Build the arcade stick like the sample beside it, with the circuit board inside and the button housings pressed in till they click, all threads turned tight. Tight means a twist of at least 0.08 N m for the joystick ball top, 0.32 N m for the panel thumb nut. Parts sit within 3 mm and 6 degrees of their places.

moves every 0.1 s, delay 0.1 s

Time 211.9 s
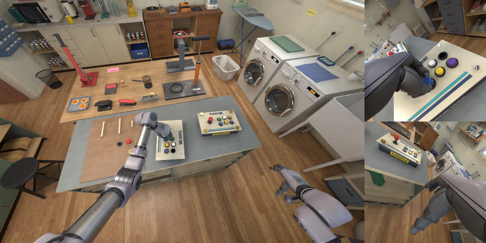C557 R615666271500600500520500598096t515488623i526605624m505606625r484606622l460602603e624606166 L471693340500600500400500509016t515469624i522436625m505438625r488458556l472460551e445639266 E511557

L500503500
L500503500
L500503500
L500503500
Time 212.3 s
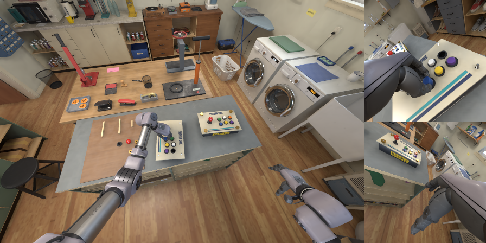C557 R615666271500600500520500598096t515488623i526605624m505606625r484606622l460602603e624606166 L471694340500600500400500509016t515469624i522436625m505438625r488458556l472460551e445639267 E511557

L500504500
L500504500
hold
hold
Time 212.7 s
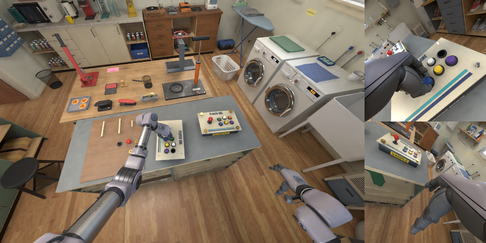C557 R615666271500600500520500598096t515488623i526605624m505606625r484606622l460602603e624606166 L471696340500600500400500509016t515469624i522436625m505438625r488458556l472460551e445639267 E511557

hold
hold
hold
L499501499
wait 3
Lt500492498i500505499m500504499r500499500
L500501500500499500500t500499500i500501500m500501500r500499500
Lt500501500i500499500m500499500r500501500
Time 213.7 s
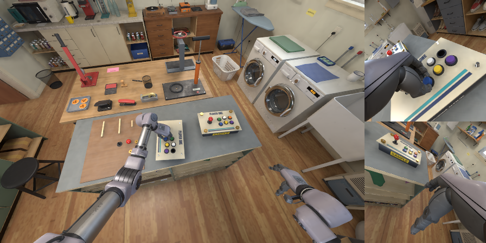C557 R616664272500600500519500598096t515488623i526605624m505606625r484606622l460602603e625604167 L472694341500600500400500509017t515469624i522436625m505438625r488458556l472460551e446637267 E511557

L500501500500500500500r500501500
Lt500500499i500499500m500498500
Li500498500
Lt500503500i500496500m500495501
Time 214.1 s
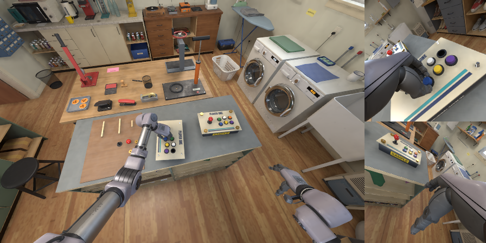C557 R616664272500600500519500598096t515488623i526605624m505606625r484606622l460602603e625604167 L472694341500600500400500509020t515471624i522435625m505438625r488458556l472460551e446637267 E511557

Lm500495501
L500501499500499500500t500502500i500499500m500495501
Lm500495501
hold
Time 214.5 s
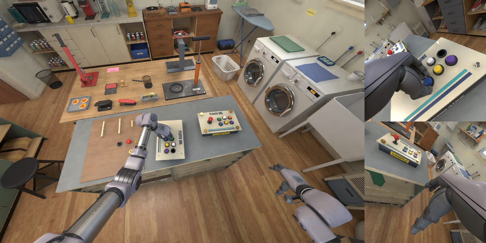C557 R616664272500600500519500598096t515488623i526605624m505606625r484606622l460602603e625604167 L472694341500600500400500508025t515473624i522432625m505435625r488458556l472460551e446637267 E511557

L500499499t500501500i500499500m500494501
L497490497t500502500m500493501r500501505l500501504
L492482493500501501500m500494501r500502506l501502506
L478484483500502501500m500500501r500502506l500502507
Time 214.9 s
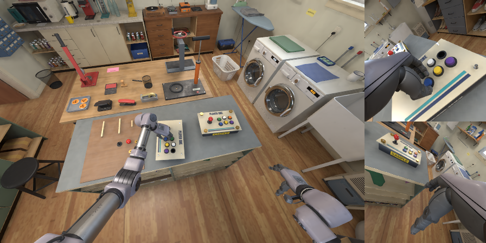C557 R615666271500600500520500598096t515488623i526605624m505606625r484606622l460602603e624606166 L470693339500600500400500508030t515474624i522431625m505429625r488459559l473461553e444640265 E511557

L466493472500502500500t500501501m500503500r500500505
L457501464499502500500r500500504l500500503
L457504464499503500500
L456505464499503500500
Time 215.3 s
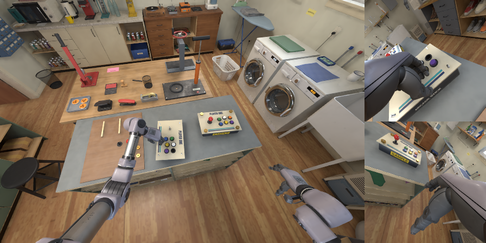C557 R615666271500600500520500598096t515488623i526605624m505606625r484606622l460602603e624606166 L456691327499600500401499511030t514476625i522431625m505430626r489460565l473462559e433646255 E511557

L456505464499503499500
L456505464500502499500
L456505464500502500500
L456505463499503500500
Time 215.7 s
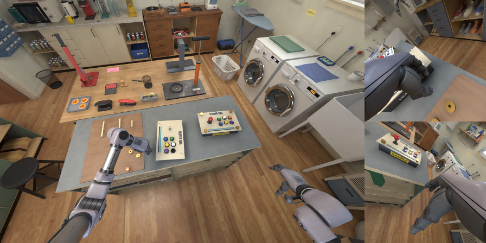C557 R616664272500600500519500598096t515488623i526605624m505606625r484606622l460602603e625604167 L438691313500600501401500514030t514476625i522431625m505431626r489460566l473462559e412645242 E511557

L457504464499503500500
L459504466500502500500
L462506469500502500500
L471509476
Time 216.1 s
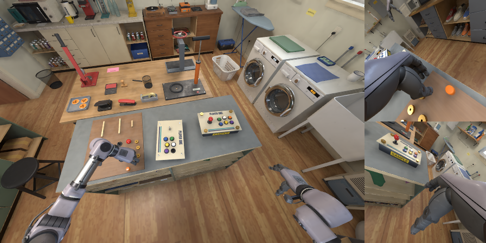C557 R615666271500600500520500598096t515488623i526605624m505606625r484606622l460602603e624606166 L420695297499600500402499518030t514476625i522431625m505431626r489460566l473462559e388638227 E511557

L481510484500501499500
L491507492
L496503498
hold
